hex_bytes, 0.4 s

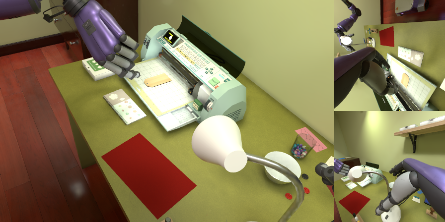R 283 463 219, -43 68 59, 58 -29 76, 168, tips 26 -18 216, 37 182 218, 7 183 219, -22 184 213, -49 181 180. L -92 585 850, 62 67 41, -32 -27 91, 58, tips 26 -24 217, 26 -140 220, 11 -76 130, -17 -70 116, -37 -68 104. Camera 755, 5 70 71, 100 -7 0

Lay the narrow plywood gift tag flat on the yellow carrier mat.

done
